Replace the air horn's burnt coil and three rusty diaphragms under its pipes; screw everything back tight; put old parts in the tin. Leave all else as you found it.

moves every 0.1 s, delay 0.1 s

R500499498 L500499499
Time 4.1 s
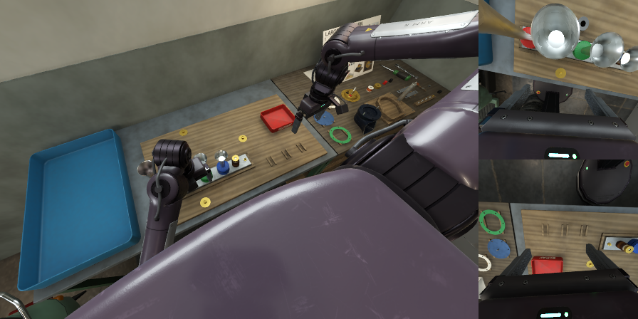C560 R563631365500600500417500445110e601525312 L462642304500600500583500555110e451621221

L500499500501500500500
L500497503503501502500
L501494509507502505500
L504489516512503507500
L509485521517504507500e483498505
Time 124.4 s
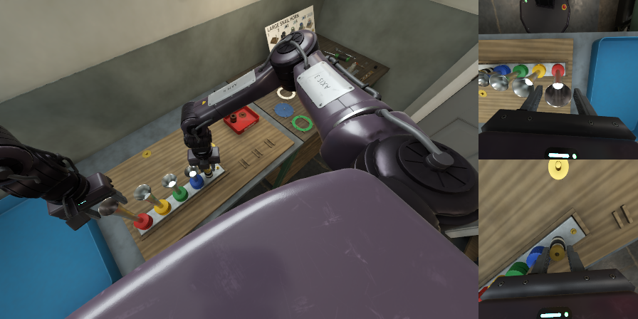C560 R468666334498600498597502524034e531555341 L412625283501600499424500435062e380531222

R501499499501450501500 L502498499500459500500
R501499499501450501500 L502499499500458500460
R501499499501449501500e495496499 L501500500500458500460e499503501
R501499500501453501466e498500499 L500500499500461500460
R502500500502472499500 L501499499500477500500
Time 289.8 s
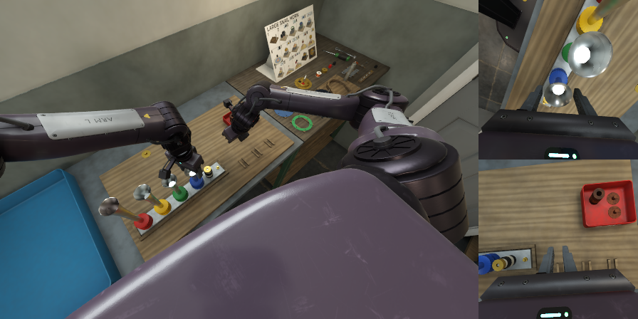C560 R492654365475593528575500566016e581576326 L456650323500600500410500544062e420537273

L500499499500550500460e502501501
L501499498500530499500
L500499498500505499460e498506500
L500499498500477500490
L500499498500456500490
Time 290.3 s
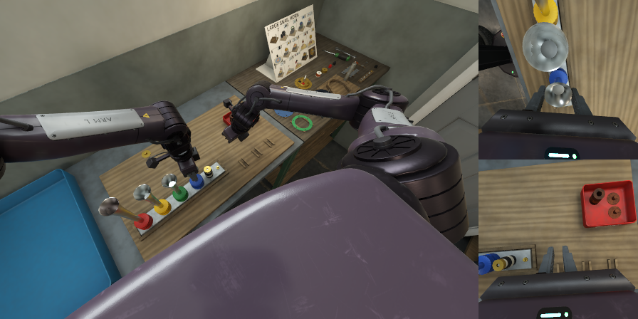C560 R492654365475593528575500566016e581577326 L456650323500600500451500587050e420538273

L500499498500447500490
L500499498500445500500
L500499498500446500500e495515499
L500499499500446500500
L500499499500446500500
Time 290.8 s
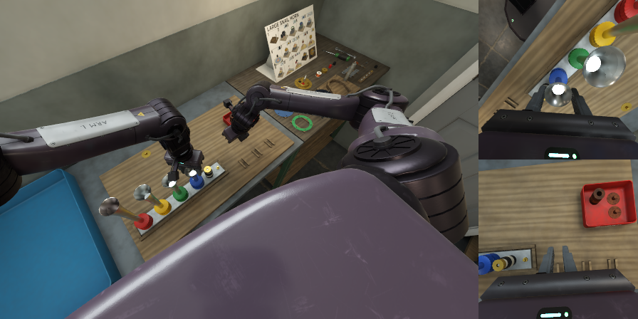C560 R492654365475593528575500566016e581576326 L456650323500600500400500505050e415546271

L499499499500446500500
L499499499500446500500e499511499
L499499499500445500500e500504499
L499499498500446500500
L499499498500446501500
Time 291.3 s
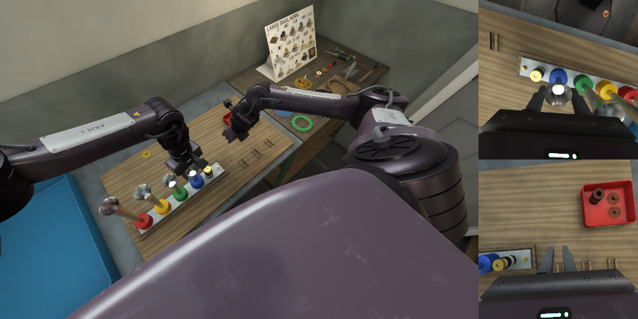C560 R492654365475593528575500566016e581577326 L456651323501600500446500416050e413553270

L499499498500445500500e500508499
L499499498500445500500e503498503
L499499498500446500500e503497503
L499499498500446500500e503501502
L499499498500446500500e503500502
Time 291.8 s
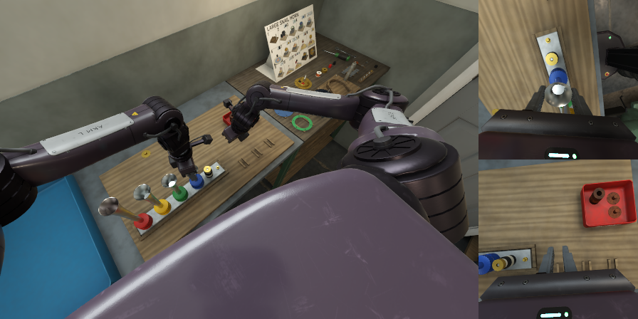C560 R492654365475593528575500566016e581577326 L456650323500600500546500411050e412555269

L499499498500446500500e503501502
L499499498500446500500e503501502
L499499498500445500500e503500502
L499499498500445500500e503499502
L499500498500450500512
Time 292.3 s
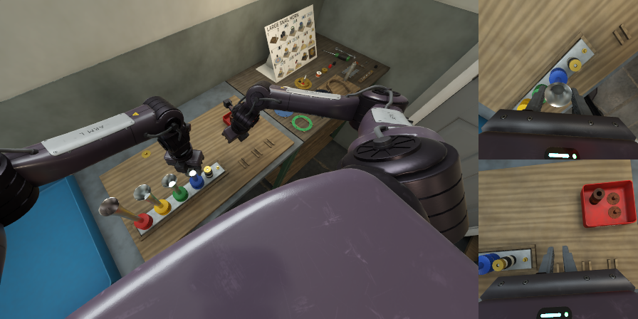C560 R492654365475593528575500566016e581577326 L456650323500600500600500495050e412556269

L499500498500470500500
hold
hold
L501499498
L501499498500501500500
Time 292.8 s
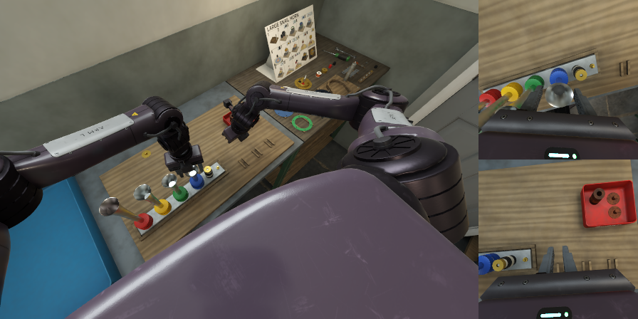C560 R492654365475593528575500566016e581577326 L456650323500600500595500532062e412557269

hold
hold
hold
L500499498500523500500e504491504
L500499499500547500500e506476505
L500499499500554500500
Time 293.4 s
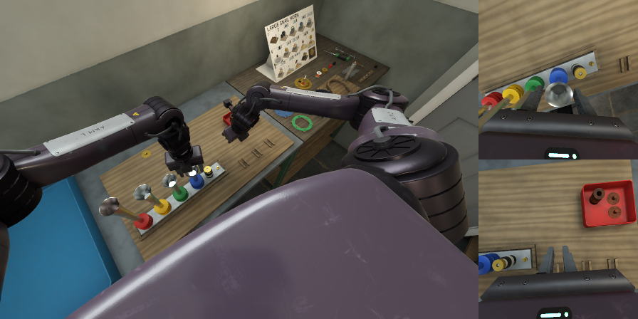C560 R492654365475593528575500566016e581577326 L456650323499600500599501517062e413556269

L500499498500554500500e507482506
L499499498500554500500
L499499499500554500500
L500499498500554499500
L500499498500554499500
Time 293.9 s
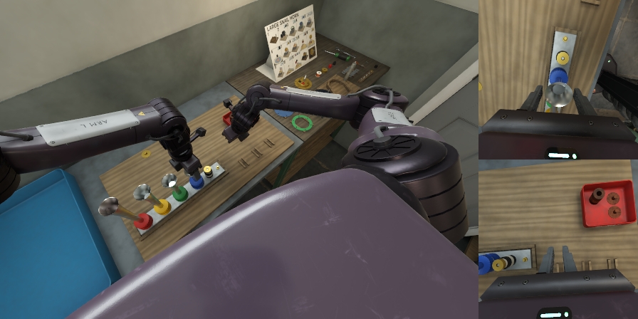C560 R492654365475593528575500566016e581576326 L456650323499600500572501431062e416545272

L500499498500554500500
L500499498501554500500e512484504
L499499498501554500500e510487503
L499499498500554500500e505498502
L499499499500554500500e501503501
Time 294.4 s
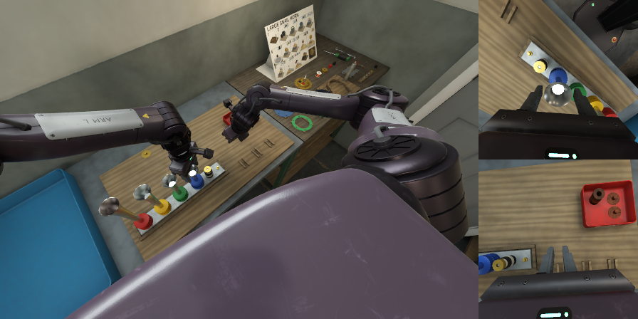C560 R492654365475593528575500566016e581577326 L456650323500600500466500406062e420536273

L499499499500554500500e502501501
L500499498500554500500e503499501
L500499498500554500500e502501501
L500499499500554499500e501503501
L500500499500554499500e501503501
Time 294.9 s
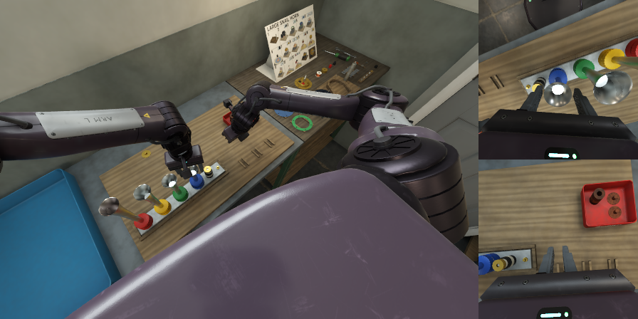C560 R492654365475593528575500566016e581577326 L456650323500600500402500482062e421536273

L500500498501555500500e502501501
L500499498501555500460e502501501
L499499498500554500460e502501501
L499499498500550500460e501504501
L500499499500530500500
